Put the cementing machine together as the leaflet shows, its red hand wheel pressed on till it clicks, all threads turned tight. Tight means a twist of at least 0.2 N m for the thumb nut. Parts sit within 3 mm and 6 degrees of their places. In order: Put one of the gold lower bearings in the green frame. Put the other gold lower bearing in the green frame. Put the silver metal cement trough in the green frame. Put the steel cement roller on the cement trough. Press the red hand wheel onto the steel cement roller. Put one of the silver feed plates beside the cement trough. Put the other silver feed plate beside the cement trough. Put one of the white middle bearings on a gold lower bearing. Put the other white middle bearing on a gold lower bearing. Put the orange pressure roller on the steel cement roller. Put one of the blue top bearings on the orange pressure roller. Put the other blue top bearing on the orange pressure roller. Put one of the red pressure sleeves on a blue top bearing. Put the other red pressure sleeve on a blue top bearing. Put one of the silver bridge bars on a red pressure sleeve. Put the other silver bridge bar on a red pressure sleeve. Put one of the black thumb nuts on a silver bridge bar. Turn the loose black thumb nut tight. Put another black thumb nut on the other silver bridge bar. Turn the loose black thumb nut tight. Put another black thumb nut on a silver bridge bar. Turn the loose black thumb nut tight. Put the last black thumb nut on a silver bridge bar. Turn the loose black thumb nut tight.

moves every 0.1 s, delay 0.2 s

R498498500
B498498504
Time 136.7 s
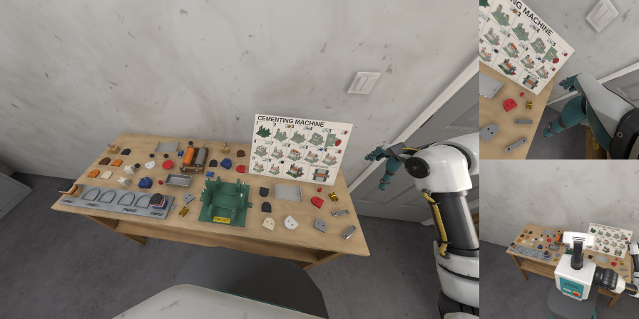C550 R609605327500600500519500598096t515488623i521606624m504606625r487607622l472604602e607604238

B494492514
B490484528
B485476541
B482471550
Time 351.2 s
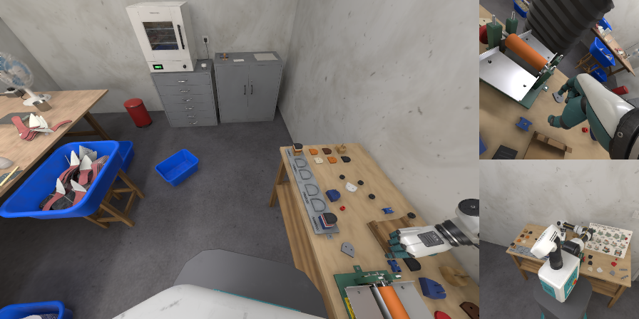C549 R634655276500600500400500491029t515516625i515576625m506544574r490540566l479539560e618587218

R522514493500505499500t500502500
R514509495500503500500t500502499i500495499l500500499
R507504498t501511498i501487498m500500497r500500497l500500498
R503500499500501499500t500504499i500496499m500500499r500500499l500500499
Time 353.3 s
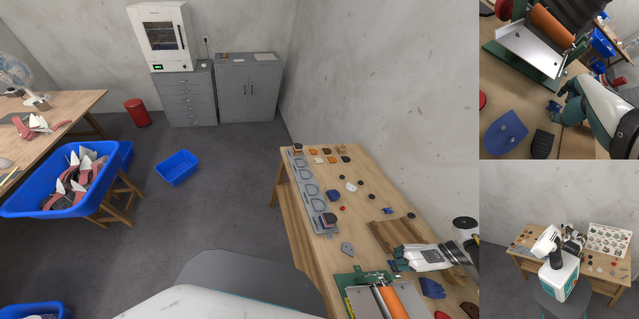C549 R644675271500600500400500497023t515520625i515574625m506544574r490540566l479539560e611600228

R498502500
hold
hold
hold
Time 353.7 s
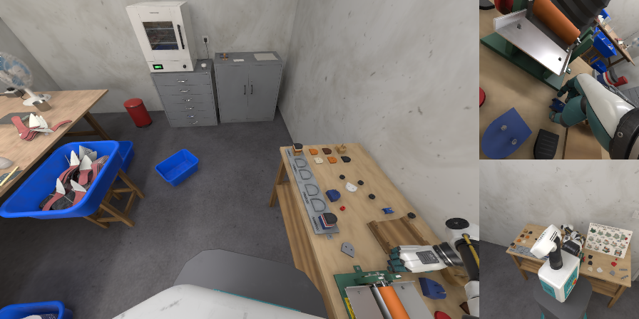C549 R644677271500600500400500497023t515520625i515574625m506544574r490540566l479539560e610602230

Rt500509499i500495500
Rt500515499i500489500
Rt500514500
Rt500509500i501489500
Rt500500499i500498499
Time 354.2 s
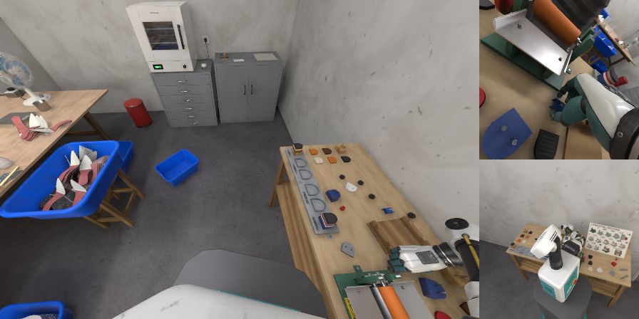C549 R644677271500600500400500497010t515530624i515567625m506544574r490540566l479539560e610602230

Rt501506497i501492497m500500498r500500498l500500498
Rt501513495i502486495m500500497r500500497l501500497
Rt502516494i502485495
Rt501516495m500500497r500500497l501501497
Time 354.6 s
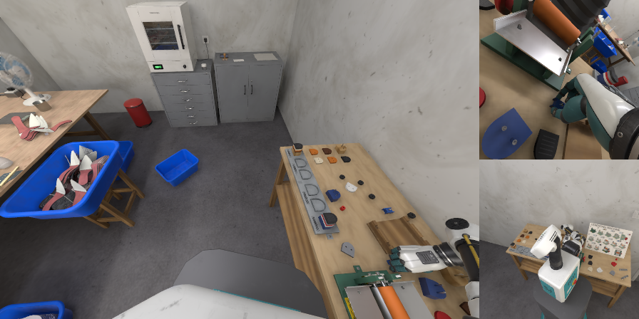C549 R644677271500600500400500497008t515531624i515564625m506544573r490540565l478539559e610602230

Rm500500497r500500497
Rt502515495m500500497l500500498
Rm500500497r500500497l500500498
hold
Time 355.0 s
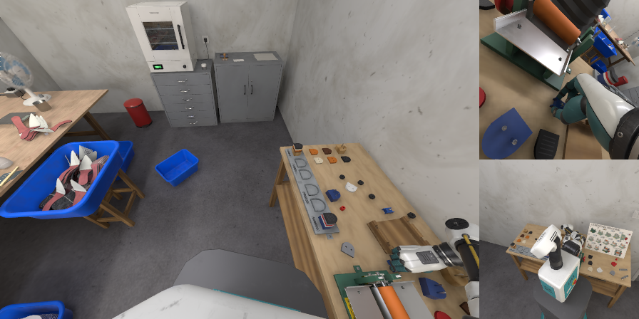C549 R644677271500600500400500497007t515532624i515564625m506544570r490540561l479540555e610602230

Rm500500497r500501497l500501498
R499492500
R499483500m500500497l500501498
R499471501t501515495m500500497r500501498
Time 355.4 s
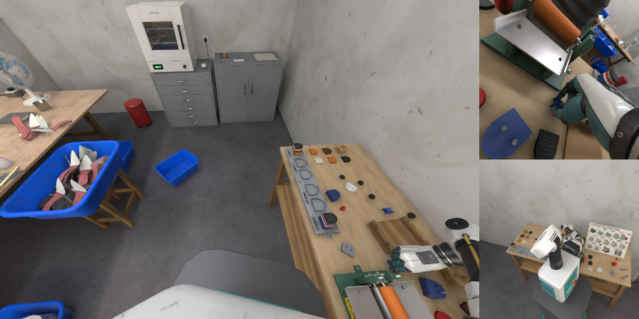C549 R644677271500600500400500497007t515532624i515564625m506544566r490540558l479540553e610601230

R497462503
R495458510500504500500
R493460519500512500500m500501499r499502499l500501499
R492464528500518501500
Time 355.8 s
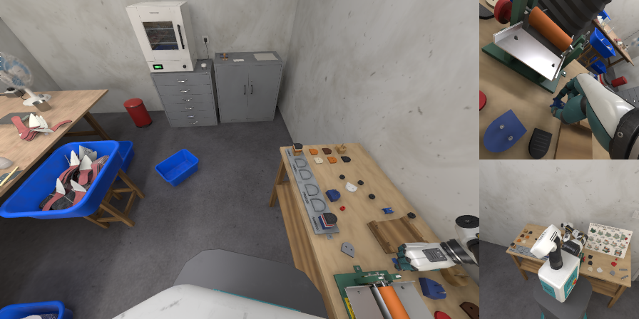C549 R644667272501600500400501497007t515532624i515564625m507544563r490541556l478541552e615594223

R491467532501520501500
R491468535501520500500
R490468534500520500500
R490468535500520500500
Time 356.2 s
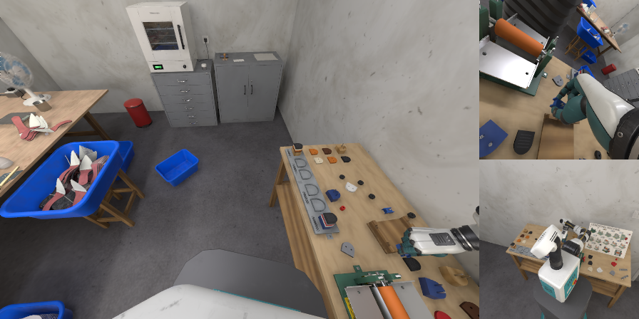C549 R641653283500600500402500519008t515532624i515564625m507545562r490543556l478542551e618587221

R491468534501520500500
R491468535501520500500
R491468535501520500500
R490468535500520500500
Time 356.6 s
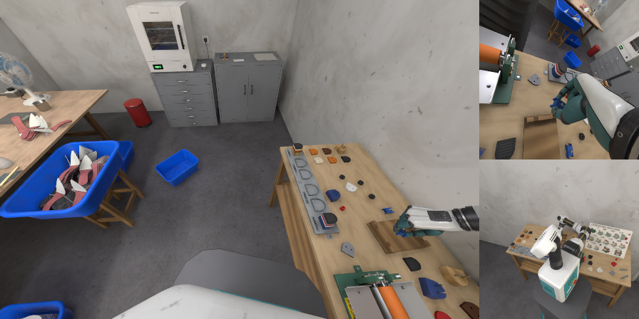C549 R638642296500600500410500545008t515532624i515564625m507545562r490543556l478542551e620583222

R490468535501520500500
R492474528501516500500
R495485515
R498495504500503500500
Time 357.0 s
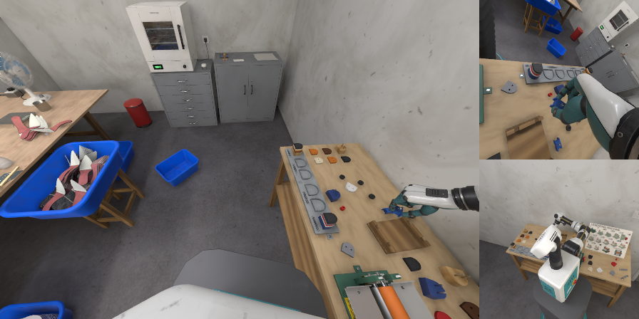C549 R635630309500600500425500566008t515532624i515564625m507545562r490543556l478542551e620583225

R499498500
hold
hold
B500501499
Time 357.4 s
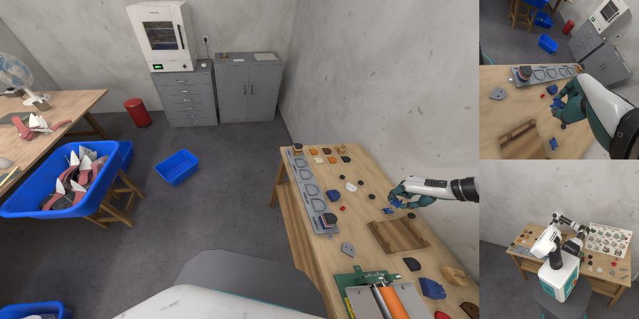C549 R634628312500600500429500570008t515532624i515564625m507545562r490543556l478542551e620583225

B496506490
B488515473
B481525456
B477532444
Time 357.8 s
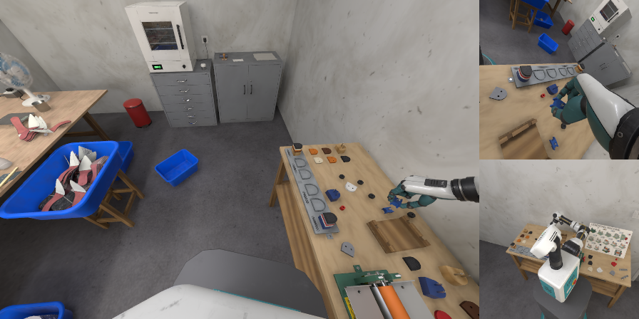C549 R634629311500600500429500570008t515532624i515564625m507545562r490543556l478542551e617583221

B475535438
B476533442
B480527452
B487518468
